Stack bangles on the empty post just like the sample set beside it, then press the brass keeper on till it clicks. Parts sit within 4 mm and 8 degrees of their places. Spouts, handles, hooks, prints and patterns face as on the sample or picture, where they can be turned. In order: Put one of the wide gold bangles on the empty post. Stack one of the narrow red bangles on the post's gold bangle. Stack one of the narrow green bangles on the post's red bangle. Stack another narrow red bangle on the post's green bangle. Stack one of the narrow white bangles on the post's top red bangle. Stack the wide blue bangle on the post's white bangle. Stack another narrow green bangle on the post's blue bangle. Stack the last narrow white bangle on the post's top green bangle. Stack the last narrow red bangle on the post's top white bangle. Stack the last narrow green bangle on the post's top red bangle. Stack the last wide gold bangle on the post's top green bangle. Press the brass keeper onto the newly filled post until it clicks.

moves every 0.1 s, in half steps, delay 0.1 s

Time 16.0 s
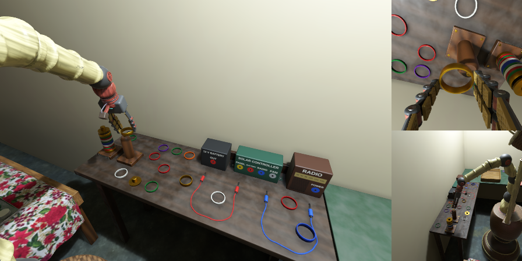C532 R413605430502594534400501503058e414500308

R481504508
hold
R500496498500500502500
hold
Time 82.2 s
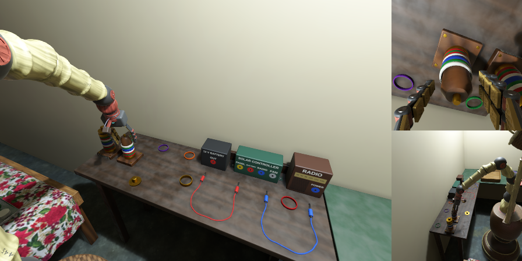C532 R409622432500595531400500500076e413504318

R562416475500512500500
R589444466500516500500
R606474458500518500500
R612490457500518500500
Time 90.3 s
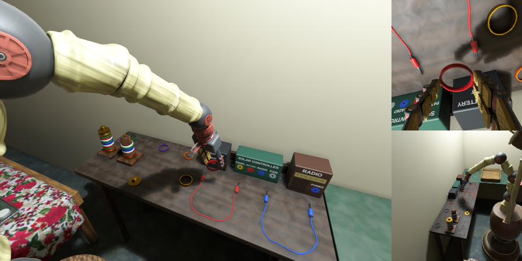C532 R513624392522593529419501559058e441504305

R392478540500480502500
R391478538500480502500
R391478538500480502500
R391476538500480502500
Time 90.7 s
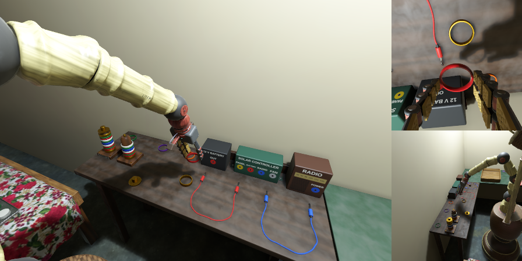C532 R491620400518593532412501548058e432501303

R390478541500482502500
R392476540500482502500
R392476540500480502500
R392476540500480502500
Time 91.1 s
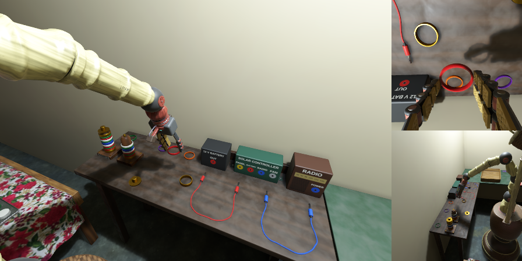C532 R469616409514593533407501536058e426500301

R390476541500480502500
R390476541500480502500
R391476538502480502500
R391478538502480502500
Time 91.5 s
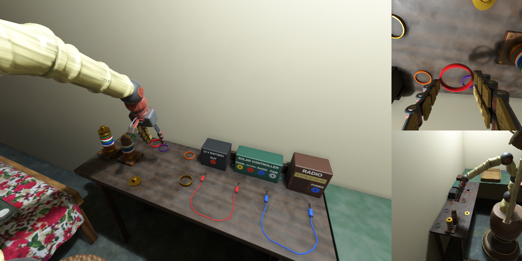C532 R448612417509593534403501523058e421499302

R391478538500480502500
R390478541501480504500
R392478540501480504500
R401482536500482502500
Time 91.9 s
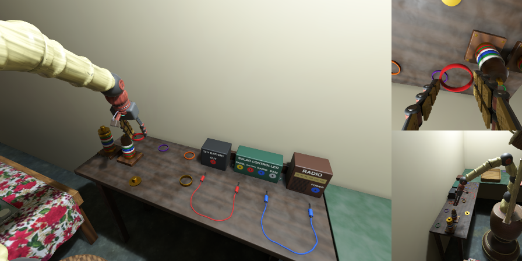C532 R426609425504593536401501510058e417499305

R413486532500484502500
R435490523500488502500
R458494515502492502500
R481496506
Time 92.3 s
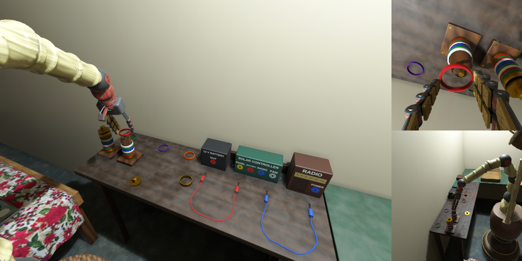C532 R410607431501594535400501500058e413500309

hold
hold
R500496498
hold
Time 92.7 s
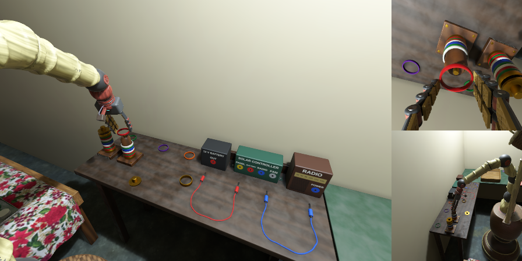C532 R409607432500593536400500499058e413501310

hold
hold
R501496496
R503496493
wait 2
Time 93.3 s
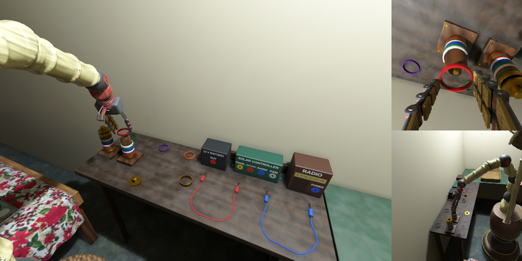C532 R409607431500593536400500499058e413500310

R500496498
hold
R500500498
R500506500
R500518500
R500532500
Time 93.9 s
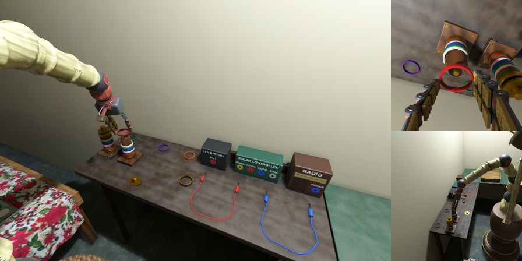C532 R409608431500593536400500499058e413501310

R500548498
R500562498
R499558496
R501542496
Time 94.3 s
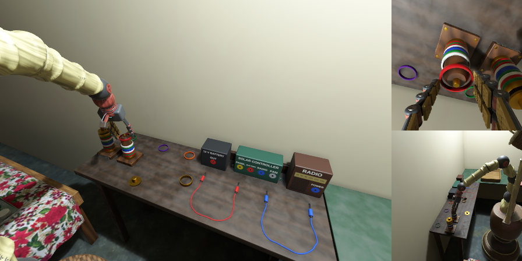C532 R409617432500593536400500499058e413503314

R501518496500500500518
R501506496
hold
hold
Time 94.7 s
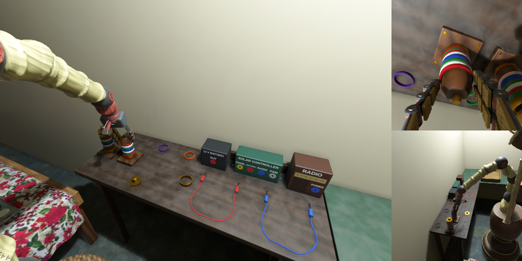C532 R409623432500593536400500499058e413504317

hold
hold
hold
hold
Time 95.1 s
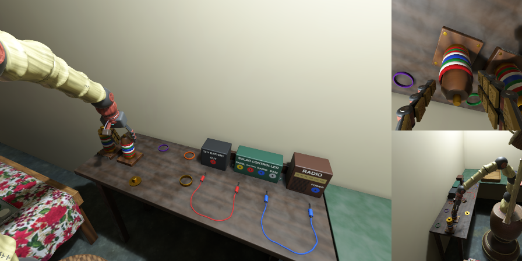C532 R409624432500593536400500499076e413504317

hold
hold
R497478505
R493464516
R485460546502498500500
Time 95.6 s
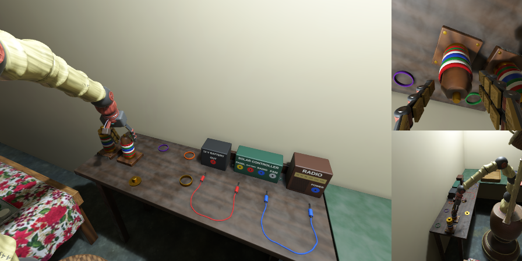C532 R408622433500593536400500499076e413504317

R478476572500496500500
R470494596500496500500
R468512604500496500500
R468528602
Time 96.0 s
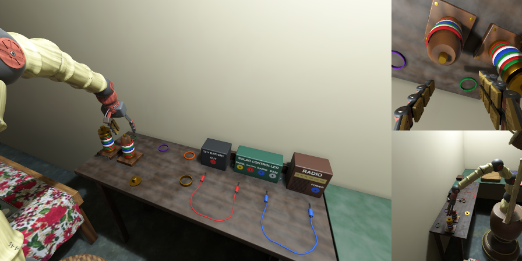C532 R404619448499594535400500497076e411508326

R471538598502496502500
R472548593504496501500
R473556589504496501500
R476564574
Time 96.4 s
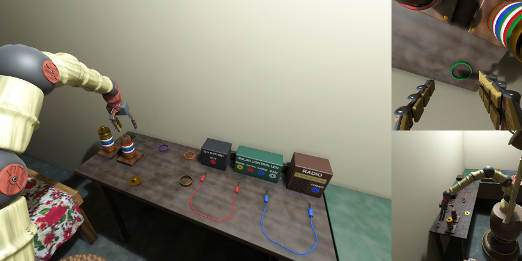C532 R398627468498594535400500495076e408519345

R483564557502498500500
R490552531
R497536513
R500516500
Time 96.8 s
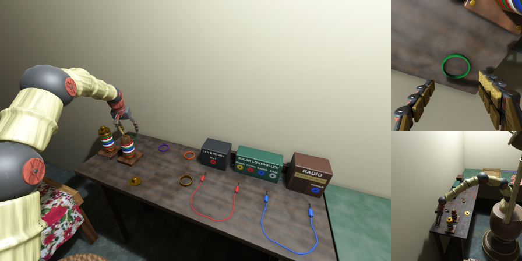C532 R394640479498594535400500494076e406532358

hold
hold
R502512498
R502526498
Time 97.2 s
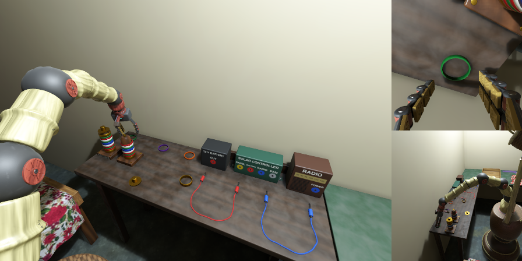C532 R395642479498593536400500493076e406533358

R502534498
R500524500502500502479
R500516498
R501506496
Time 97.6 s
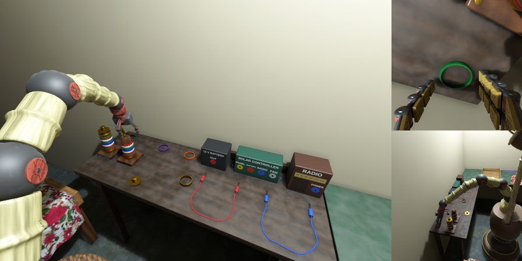C532 R395648479497593536400500494076e406536360

R501500496
hold
hold
hold
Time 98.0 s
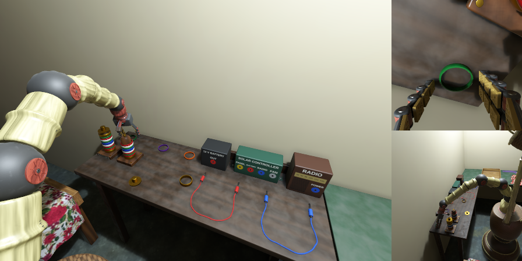C532 R395649479497593536400500494076e406536360

hold
hold
hold
hold
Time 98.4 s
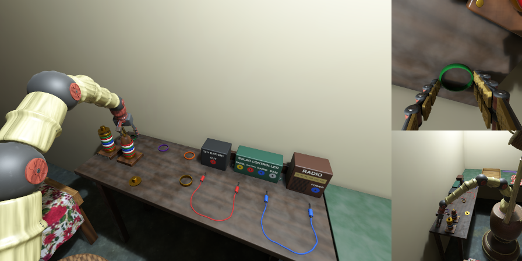C532 R395649479497593536400500494058e406536360

R499478496
R501456494
R505426483
R510408467
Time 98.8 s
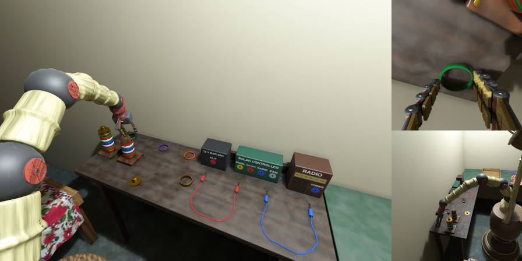C532 R395644479497593536400500493058e406534359

R514400448500502500500
R519406433
R521414424498504498500
R523418422
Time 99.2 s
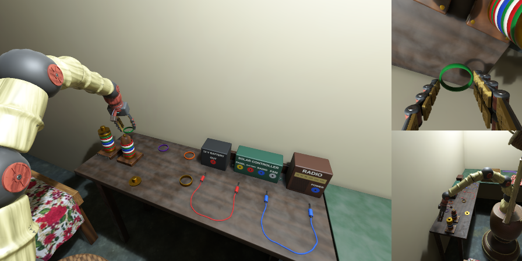C532 R398626468498593537400500494058e408522348

R522422418498504498500
R525428413498504500500
R526434407498504500500
R526444405498504500500
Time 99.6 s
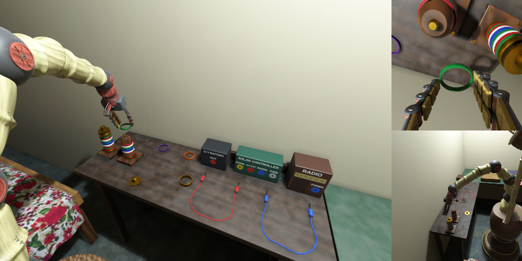C532 R403612452499593537400500497058e410510331

R524464409
R524484418498504500500
R518500437
R512506459
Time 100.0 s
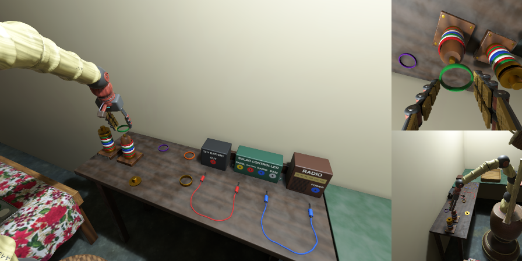C532 R408606435499593537400500500058e412502314

R506506480
R502500491
hold
R499494496
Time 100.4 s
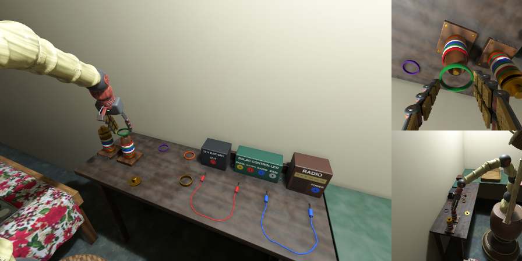C532 R409607432500593536400500500058e413501310

hold
R500506498
R502524498
R502546498
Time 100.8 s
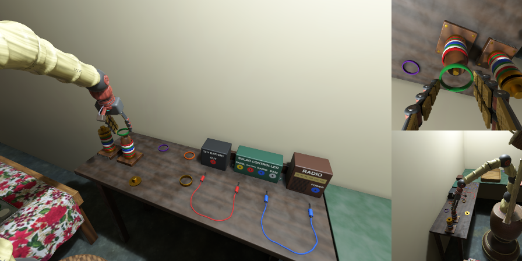C532 R409608432500593536400500500058e413501310

R501560496
R499556496
R500538498
R500516498502500500518
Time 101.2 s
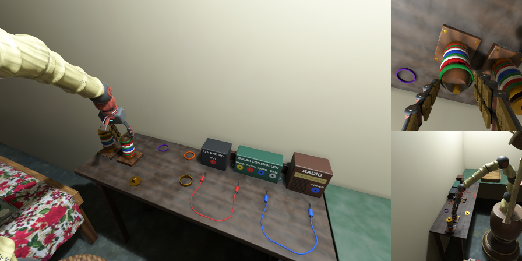C532 R409619432500593536400500500058e413503314

hold
R499498496
hold
hold
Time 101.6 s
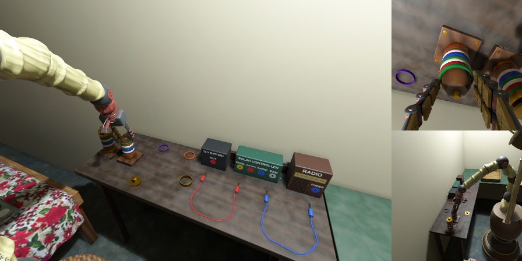C532 R409621431500593537400500500058e413504315

hold
hold
hold
hold
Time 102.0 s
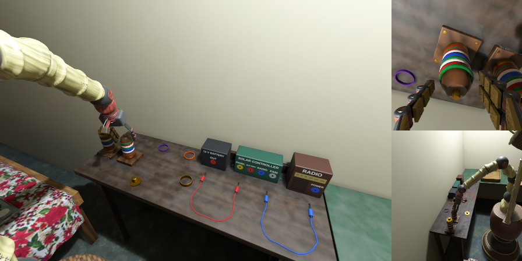C532 R409621431500593537400500500076e413504315

hold
R503476495
R511454492500502500500
R531428481500508500500
R556428466498512500500
R583452455498518500500
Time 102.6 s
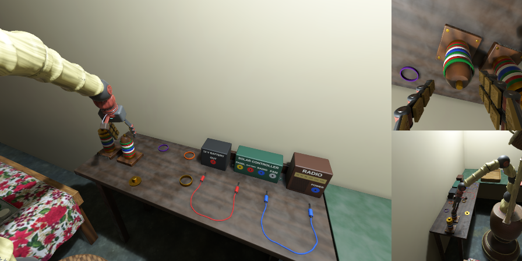C532 R411614430501593537400500502076e413502311

R598490448498520498500
R605522444498522498500
R603534444498522498500
R603540444496522501500
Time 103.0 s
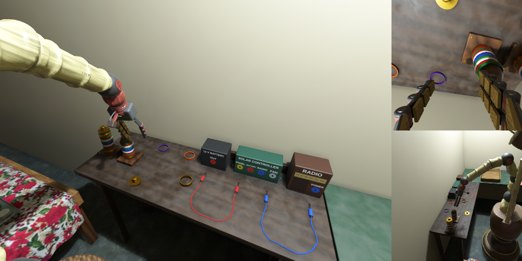C532 R429610421505593536401500514076e417499302

R603540444498522498500
R605542444498522498500
R603542444498524498500
R603540444498524498500
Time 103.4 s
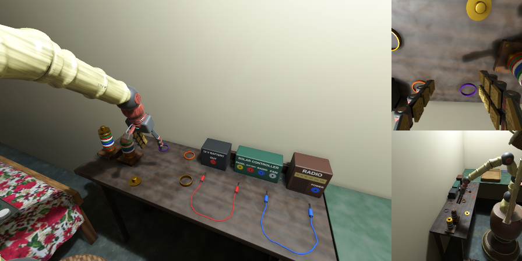C532 R450618410509594533404499529076e421499300

R603542444498522498500
R603542442498522498500
R599542445498522498500
R586552452498518498500
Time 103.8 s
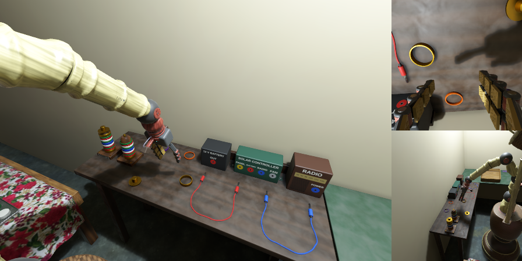C532 R470627400514594530410499543076e426501301

R570558463498514498500
R544554475500510500500
R522540487500506498500
R507520493
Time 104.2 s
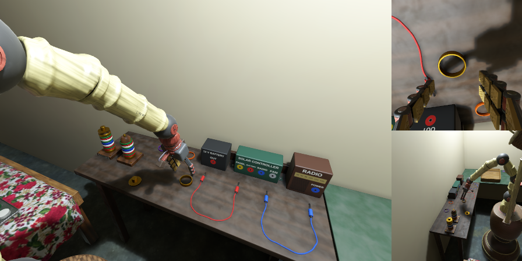C532 R484638392516595527415499553076e432504305

hold
hold
R502514498
R501528496
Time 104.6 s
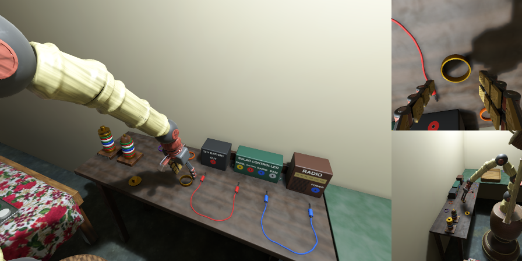C532 R485641392518595527415500553076e433505306

R501536496
R500528498500500500479
R500518498
R500508498
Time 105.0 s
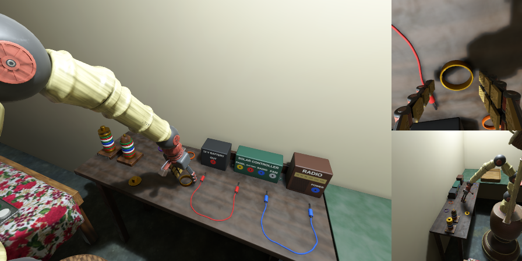C532 R485647391517595527415501553076e435507310

hold
hold
hold
hold
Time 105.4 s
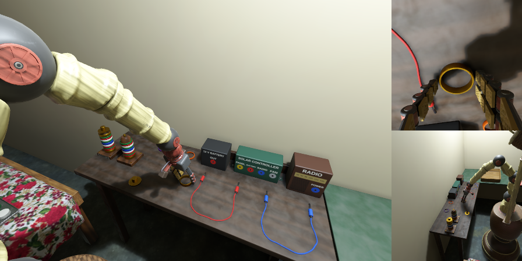C532 R485649391517595527415501553061e435508310

hold
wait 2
R498478498
R494456499
R476428511502494502500
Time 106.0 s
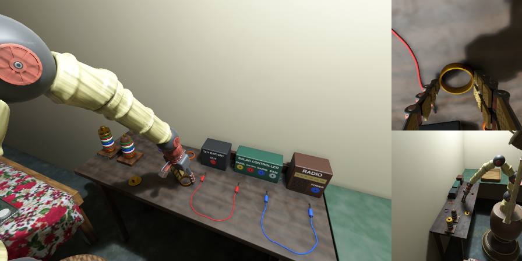C532 R485648391517595527415501553058e435507310

R451418522500490502500
R428424535500484500500
R411438545500482500500
R404448548500480502500
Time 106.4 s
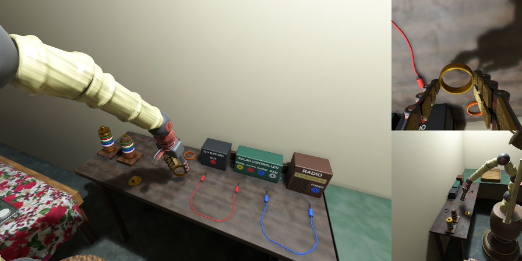C532 R477634396516595528412500548058e429502303

R402448550500478502500
R402450550500478502500
R400450549500478502500
R400450549500478502500
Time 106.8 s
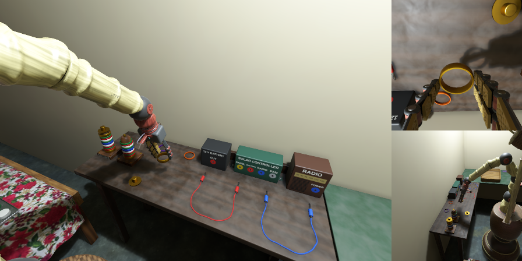C532 R458624406512595530406501535058e423500302

R402450549500478502500
R402450550502478502500
R402450550502478502500
R400452549500478502500
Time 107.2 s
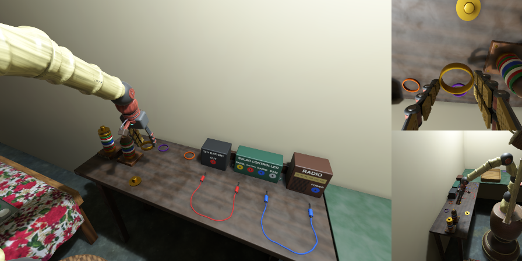C532 R438615416508595531402501521058e419499303

R400456551500478502500
R406468548500480502500
R417480541500482502500
R437492531502486502500
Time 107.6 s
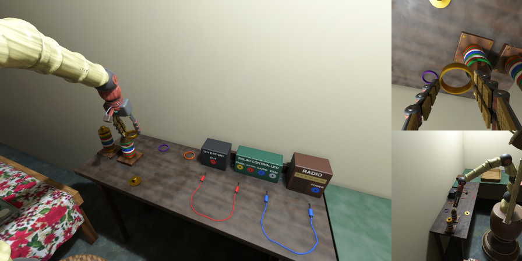C532 R418607427503595531400501507058e415500308

R459498521502490502500
R481500508
R494496501
hold
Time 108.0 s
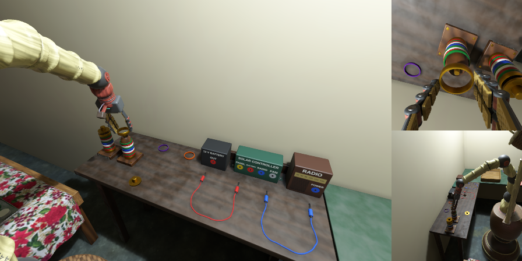C532 R409607432500595532400500500058e413501312

hold
hold
R500514498
R502530498
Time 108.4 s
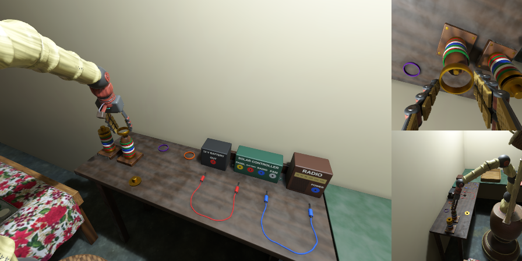C532 R409606432500595532400500500058e413501312

R501548496
R501550496
R499540496
R500524498500500500517
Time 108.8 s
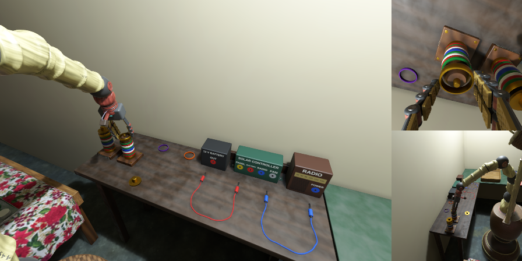C532 R409616432500595532400500500058e413503315

R500508498
hold
hold
hold
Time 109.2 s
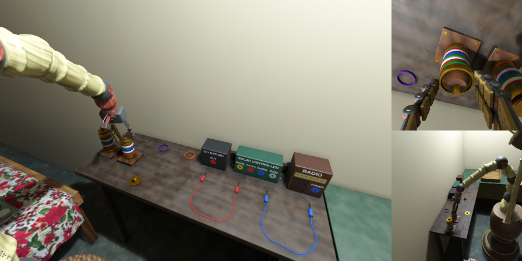C532 R409619432500595532400500500065e413504317

hold
hold
hold
R502480491
R506468480
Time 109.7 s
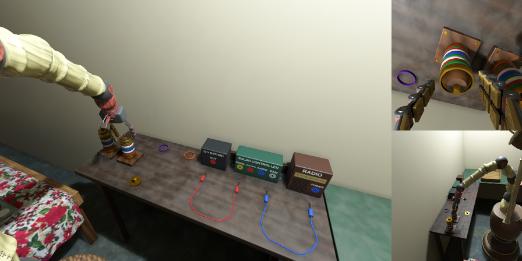C532 R409619432500595532400500500076e413504317

R518468458500504500500
R527488433500506500500
R536510417500508500500
R541528410500510500474
